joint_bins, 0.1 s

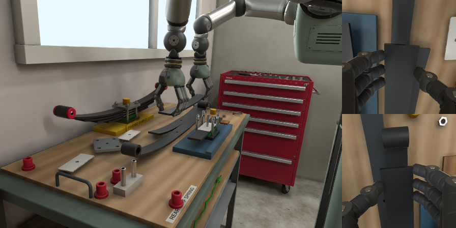R joints 102 26 -118 103 -72 5 -15, 498 -163 129, -2 -12 -99, -100 -1 3, 39, tips 0 -30 144, 23 26 147, 0 26 146, -23 26 146. L joints 102 33 -118 107 -70 2 -17, 496 187 129, 1 7 -100, 100 0 1, 39, tips 0 30 144, 23 -27 146, 0 -27 146, -23 -27 146. Torso joints 805. Base. Camera 150 967 343, 39 -89 -26, -91 -41 5

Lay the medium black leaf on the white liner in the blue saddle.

132 124 129 141 129 129 143 49 128 128 128 128 128 128 128 128 128 128 128 128 133 139 128 144 125 126 132 50 128 128 128 128 128 128 128 128 128 128 128 128 126 128 128 128
